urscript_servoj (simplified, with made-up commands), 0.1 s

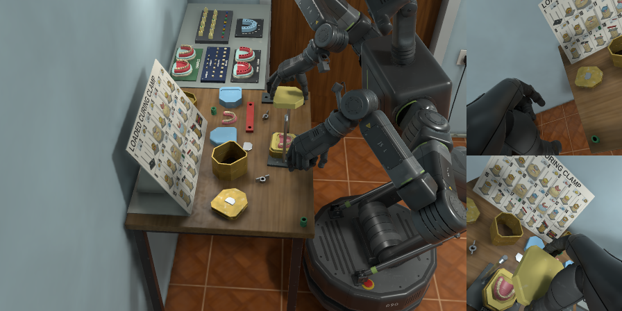R joints 142 21 -93 124 96 -95 116, 369 -34 232, 1 -1 -100, 96 -27 1, 84, tips 14 -3 125, 23 97 126, 6 97 126, -10 43 56, -22 42 51. L joints 116 72 -64 127 89 -98 53, 401 290 262, 1 0 -100, -100 0 -1, 40, tips 15 -9 125, 15 -85 125, 6 -44 74, -10 -41 67, -21 -39 60. Torso joints 182. Base. Camera 698 1188 1219, -9 -71 -70, -99 15 -3
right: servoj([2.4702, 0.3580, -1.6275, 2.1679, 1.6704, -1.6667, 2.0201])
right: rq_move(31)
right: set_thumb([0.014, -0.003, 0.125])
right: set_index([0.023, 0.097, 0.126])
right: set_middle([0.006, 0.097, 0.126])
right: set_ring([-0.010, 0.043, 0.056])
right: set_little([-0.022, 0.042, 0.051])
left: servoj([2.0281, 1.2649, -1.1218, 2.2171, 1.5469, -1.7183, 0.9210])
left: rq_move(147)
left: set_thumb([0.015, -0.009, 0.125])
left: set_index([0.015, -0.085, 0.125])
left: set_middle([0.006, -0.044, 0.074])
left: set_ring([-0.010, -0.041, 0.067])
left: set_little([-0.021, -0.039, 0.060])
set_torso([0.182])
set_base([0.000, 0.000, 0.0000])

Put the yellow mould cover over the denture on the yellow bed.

right: servoj([2.3921, 0.2934, -1.7364, 2.2425, 1.5568, -1.6081, 2.1968])
right: rq_move(70)
right: set_thumb([0.015, 0.023, 0.127])
right: set_index([0.023, 0.082, 0.127])
right: set_middle([0.006, 0.084, 0.126])
right: set_ring([-0.011, 0.042, 0.056])
right: set_little([-0.021, 0.041, 0.051])
left: servoj([2.0433, 1.2662, -1.1302, 2.2150, 1.5526, -1.7181, 0.9195])
left: rq_move(148)
set_torso([0.180])
